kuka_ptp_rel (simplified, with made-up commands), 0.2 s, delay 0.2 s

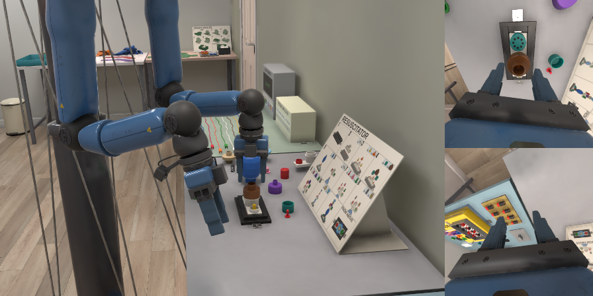R joints 15 -13 122 0 -89 -26, 415 -305 178, 34 -9 -94, -17 97 -15, 52. L joints -21 -6 105 0 -100 -57, 379 98 110, 0 0 -100, 98 19 0, 55. Torso joints 816. Base. Camera 688 -1073 623, -30 89 -33, 95 31 -3

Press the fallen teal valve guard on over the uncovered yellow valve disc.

L: PTP_REL {A1 -0.10, A2 0.08, A3 0.04, A4 -0.11, A5 -0.08, A6 23.50}
